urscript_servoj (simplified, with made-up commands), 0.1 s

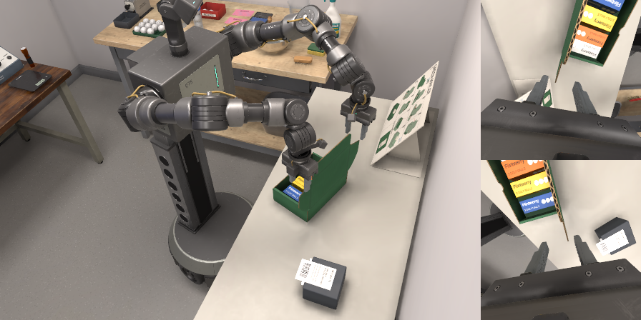R joints 115 3 -123 70 -69 35 -105, 615 -101 250, -1 0 -100, 99 -16 -1, 50. L joints 115 9 -132 63 -66 39 -131, 657 204 252, 0 -2 -100, -100 7 -1, 49. Torso joints 794. Base. Camera 1085 -848 1292, -48 50 -72, 79 61 -11
right: servoj([2.0085, 0.0474, -2.1440, 1.2132, -1.2062, 0.6028, -1.8364])
right: rq_move(138)
left: servoj([2.0116, 0.1613, -2.3052, 1.0922, -1.1516, 0.6890, -2.2907])
left: rq_move(142)
set_torso([0.794])
set_base([0.000, 0.000, 0.0000])

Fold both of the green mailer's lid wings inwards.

right: servoj([1.9968, 0.0152, -2.1855, 1.1336, -1.1967, 0.6423, -1.9058])
left: servoj([1.9947, 0.1141, -2.3690, 1.0065, -1.1401, 0.7464, -2.3779])
